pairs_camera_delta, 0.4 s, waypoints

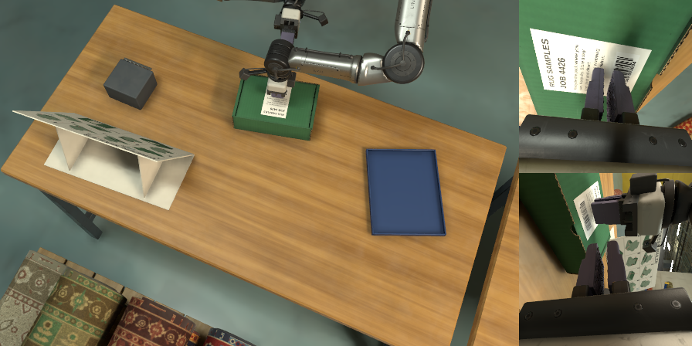R 81 -383 1579, -18 98 -13, -6 -14 -99, 9. L 57 -246 1569, 1 39 92, 19 -90 38, 9. Base. Camera 1449, -1 -39 -92

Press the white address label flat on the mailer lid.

R: position x=+0 y=+0 z=+0 grip=+1 | L: position x=+4 y=-12 z=+21 rotation rx=+0.1 ry=+0.2 rz=+0.0 grip=+1
